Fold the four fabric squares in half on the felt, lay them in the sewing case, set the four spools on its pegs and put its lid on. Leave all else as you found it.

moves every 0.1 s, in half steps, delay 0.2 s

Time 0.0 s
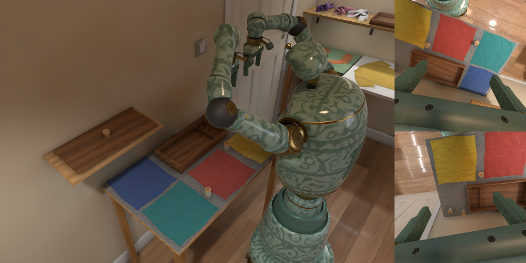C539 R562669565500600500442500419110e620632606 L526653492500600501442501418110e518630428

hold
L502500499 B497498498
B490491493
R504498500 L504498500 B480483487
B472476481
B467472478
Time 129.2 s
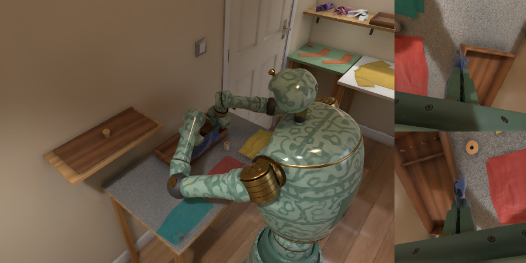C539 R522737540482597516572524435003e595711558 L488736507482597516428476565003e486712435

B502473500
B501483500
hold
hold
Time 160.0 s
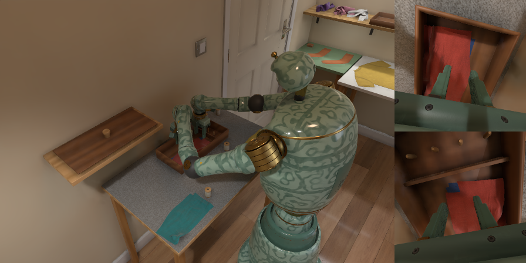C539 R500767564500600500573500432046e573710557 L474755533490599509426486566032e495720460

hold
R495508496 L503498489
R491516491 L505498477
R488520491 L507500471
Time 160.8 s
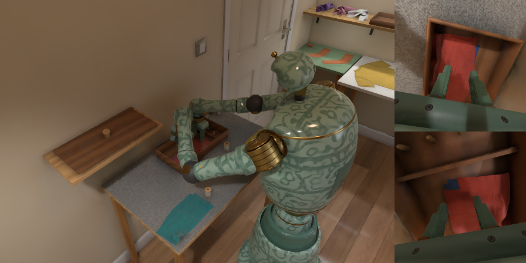C539 R498773562500600500573500432046e568707552 L476755527490599510426486566032e493722453

hold
hold
L500498500
hold
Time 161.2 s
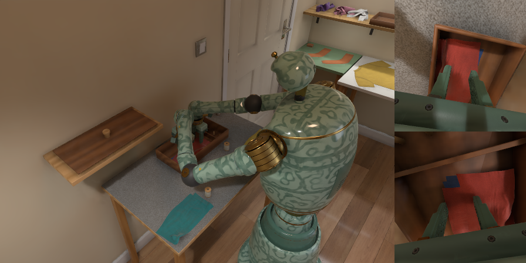C539 R497774561500600500573500432046e567705549 L476755524490599510426486566032e493722451

hold
hold
L501498502
hold
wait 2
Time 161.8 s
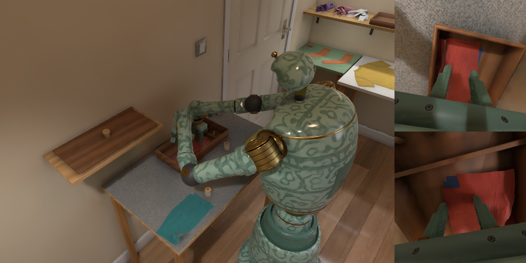C539 R497774561500600500573500432046e567706549 L476755525490599509426486566032e493722451

R502500499
R502502499
hold
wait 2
R500500500
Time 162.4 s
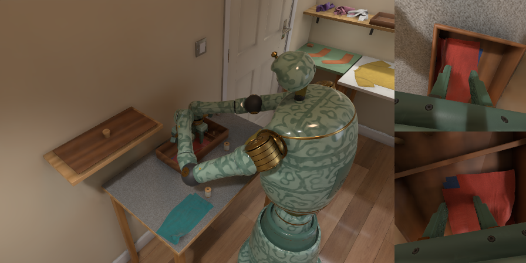C539 R497775561500600500573500432046e567706549 L476755525490599509426486566032e493722451

hold
R502500499
R502500499
hold
hold
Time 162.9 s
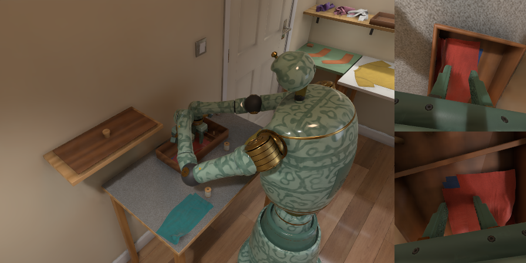C539 R497775561500600500573500432046e567706549 L476755525490599509426486566032e493722451

R500500500
hold
R500500500
hold
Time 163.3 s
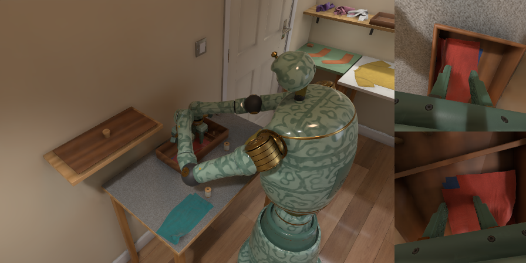C539 R497775561500600500573500432046e567705549 L476755525490599509426486566032e493722451

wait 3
R502500499
R503500501
hold
hold
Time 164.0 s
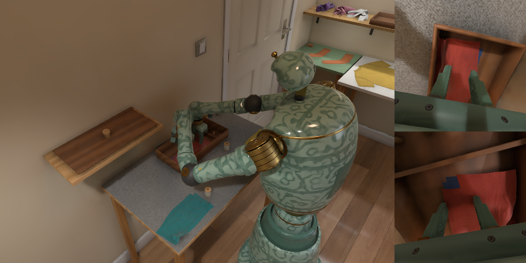C539 R497776561500600500573500432046e567706549 L476755525490599509426486566032e493722451

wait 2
R502502499
hold
R500500500
hold
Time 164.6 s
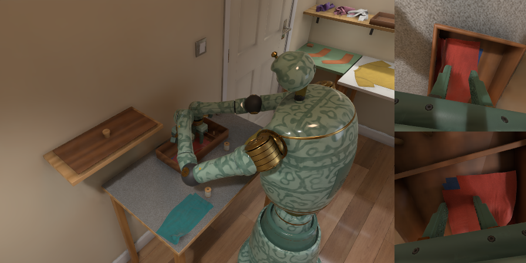C539 R497776562500600500573500432046e567706549 L476755525490599509426486566032e493722451

hold
R502500499
R502502499
hold
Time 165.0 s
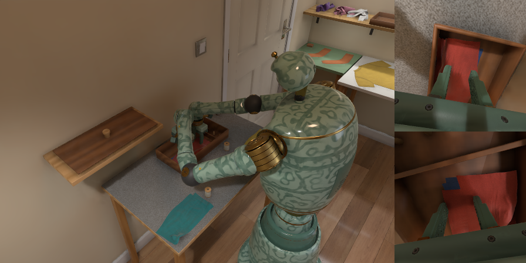C539 R497776562500600500573500432046e566706549 L476755525490599509426486566032e493722451

hold
hold
R500500500
hold
hold
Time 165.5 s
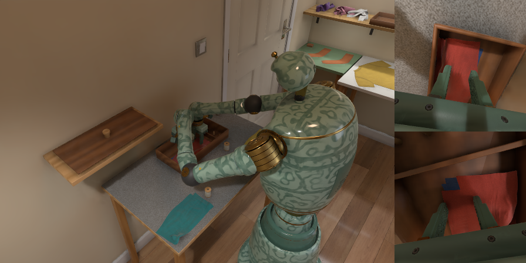C539 R497776562500600500573500432046e566705548 L476755525490599509426486566032e493722451

R502502499
hold
R500502500
R500500500
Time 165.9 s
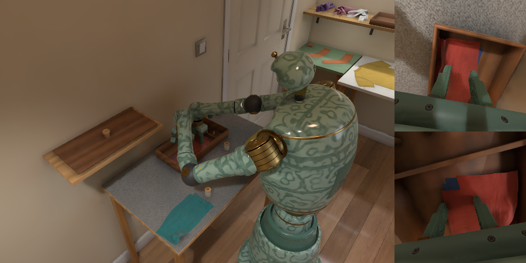C539 R497777562500600500573500432046e566705548 L476755525490599509426486566032e493722451

hold
hold
hold
R500502500
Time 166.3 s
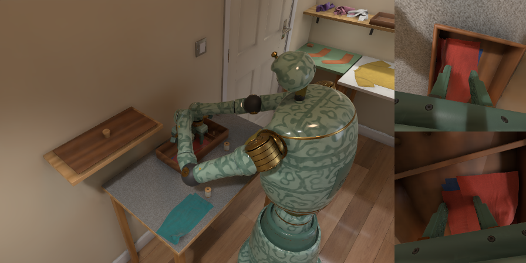C539 R497777562500600500573500432046e566705548 L476755525490599509426486566032e493722451

hold
R502502499
hold
hold
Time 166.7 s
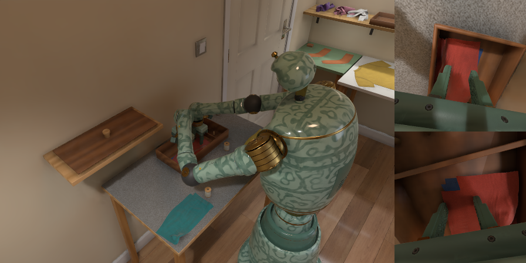C539 R497777562500600500573500432046e566704547 L476755525490599510426486566032e493722451

R500496500
R500492500500500500496
R500492500
R500496500501500502496
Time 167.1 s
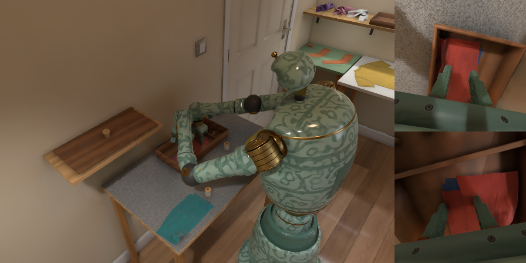C539 R497777562500600500573500432042e566705548 L476755525490599509426486566032e493722451

R499498503
R497500504500500500496
R495498503
R496496502e476460470
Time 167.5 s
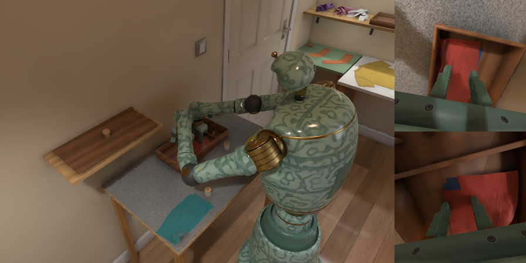C539 R496776562500600500573500432034e565704548 L476755525490599509426486566032e493722451

Re483472477
R501498502
hold
hold
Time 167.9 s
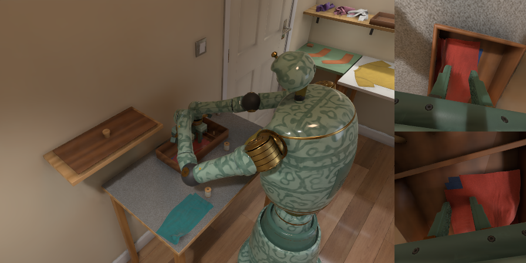C539 R496776562500600500573500432034e562698543 L476755525490599509426486566032e493722451

R504502491497500499514e524536528
R514500488500500500529e548574554
R520500491
R518498495
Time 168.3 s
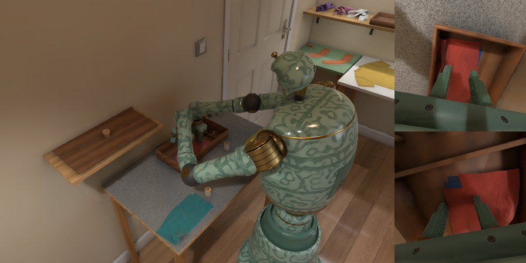C539 R497776561500600500573500432063e567706549 L476755525490599510426486566032e493722451

R509502495
R503504496
R500506500
R500504500500500500495
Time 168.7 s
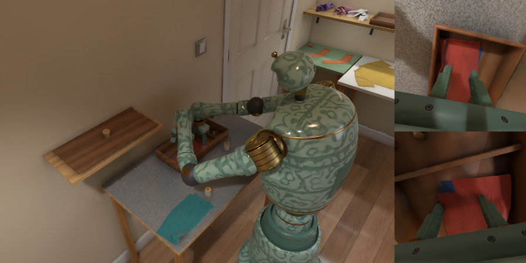C539 R499776561500600500573500432063e570711552 L476755525490599509426486566032e493722451

R500502500
R500502500500500500495
R499502503
R496500505500500500495
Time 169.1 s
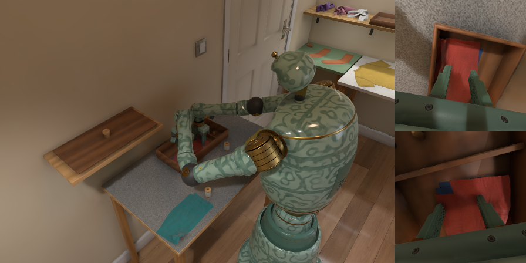C539 R499777561500600500573500432053e570710551 L476755525490599509426486566032e493722451

R494500506
R494500506
hold
hold
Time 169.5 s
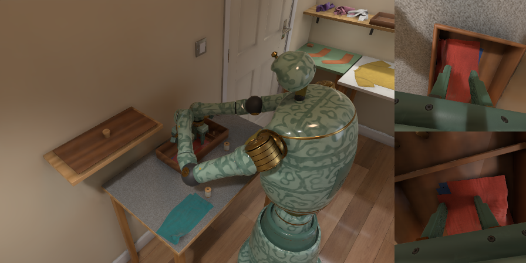C539 R498777562500600500573500432048e567707549 L476755525490599509426486566032e493722451

hold
R498500501501500502495
R497500504
R497500504500500500495
R497500504
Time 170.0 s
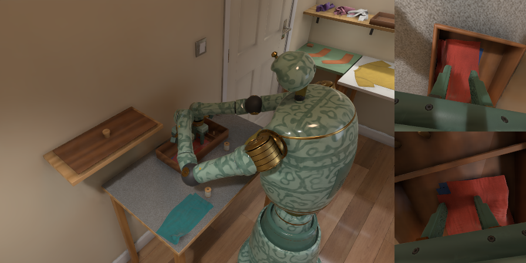C539 R497777562500600500573500432043e567707549 L476755525490599509426486566032e493722451

R497500504501500502495
R497500504
R499500503500500500497
hold
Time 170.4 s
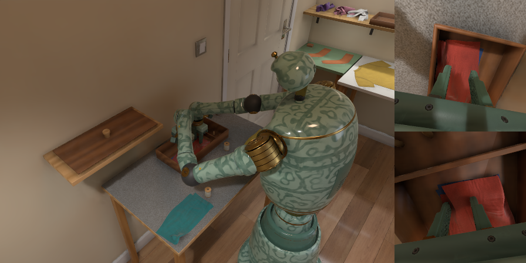C539 R497777563499600500573500432035e566704548 L476755525490599509426486566032e493722451

hold
R501500502
hold
R500500500
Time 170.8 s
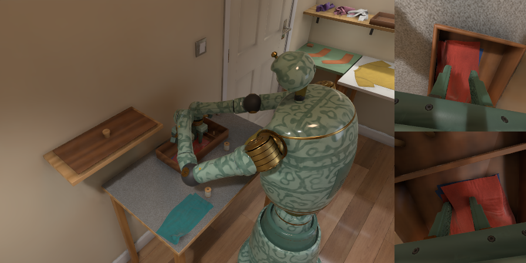C539 R497777563500600500573500432032e565703547 L476755525490599509426486566032e493722451

hold
hold
R501494497
R504484498
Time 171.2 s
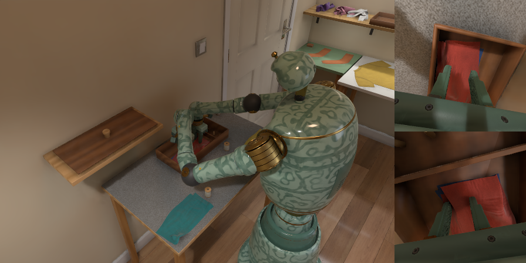C539 R497777563500600500573500432032e564702546 L476755525490599509426486566032e493722451

R510474497
R517464493501500502503
R525454488502500504500
R532442484505500504500
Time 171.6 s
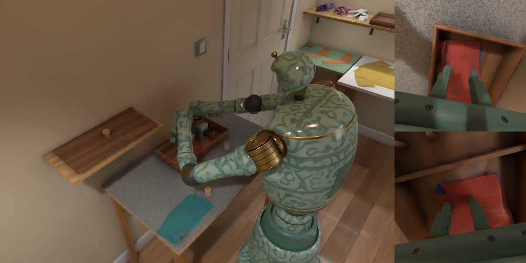C539 R498773563499600500573500432034e570710553 L476755525490599509426486566032e493722451

R539430480506500506500
R543428479507498508500
R529454486
R511484496502500499500
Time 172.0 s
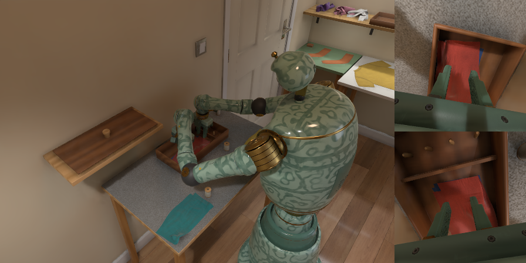C539 R505760560494600504573507432035e580719561 L476755525490599509426486566032e493722451

hold
hold
R532498500 L532498500499500498500
R563500502 L563498502
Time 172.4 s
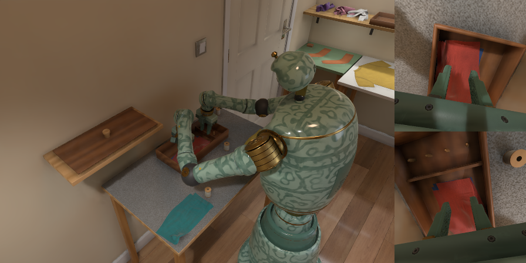C539 R507756559493600506573509433035e581719561 L476755525490599509426486566032e493722451

R578502505497500499500 L577496503496500497500
R579500507e565508555 L577498503
R578500505498500496500e565492564 L575500504498500496500
R578500505 L575498504497502495500
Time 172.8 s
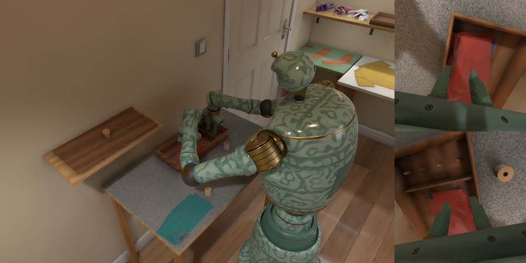C539 R520756560493600505573509433035e593724570 L489755525491599508426488566032e493722452

R578500505 L575496504
R579502507498500496500 L575498504496500497500e509498525
R578502505 L575500504496500497500e513500527
R578500505496500497500 L575498507498500496500e511498528
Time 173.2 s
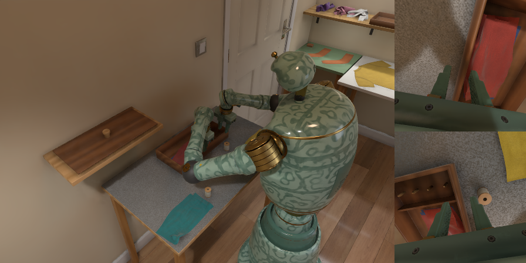C539 R534756561494600505573508433035e603723578 L503755526493600507426491567032e494722455

R578500505 L574498505498500496500e510496531
R579500507498500496500 L575498504498500496500
R578502505 L575500504498500496500
R578504505498500496500 L576502506498500496500
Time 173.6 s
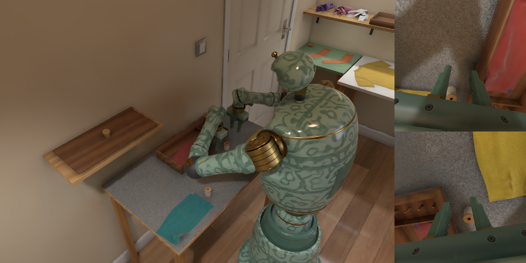C539 R550756563494600504574507433035e618723584 L519755528495600504426493567032e496721461

R578508505e578500505 L576504506498500496500
R578510505496500497500e580502499 L575506507498500496500
R576512506e582498496 L575510507
R576514506e583494493 L576514506498500496500
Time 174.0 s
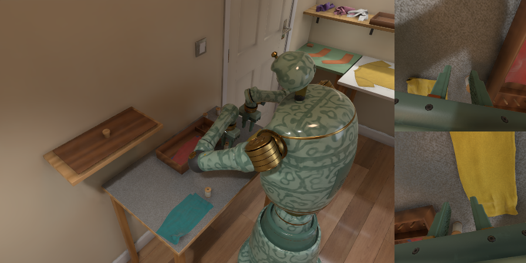C539 R569757564496600503574505432035e638722587 L537756529497600503426496567032e501721470

R577516508499500498500e585490488 L576514506e542514531
R576518506498500496500e585486485 L576516506e547516531
R576520506498500496500 L575518507499500498500e548516528
R576522506 L576520506e551516527
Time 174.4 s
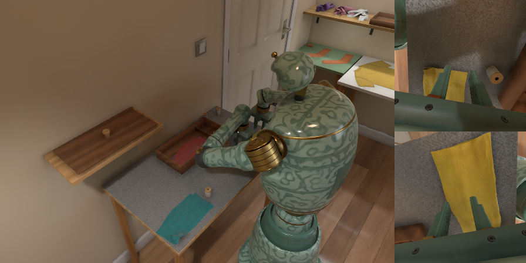C539 R583760566497600502574503432035e652721586 L551758531499600502426498567032e507723476

R576522508499500498500 L575520507499500498500e553516526
R572520506499500498500 L572518506e553516521
R545512503 L543512504
R516504500 L514504501
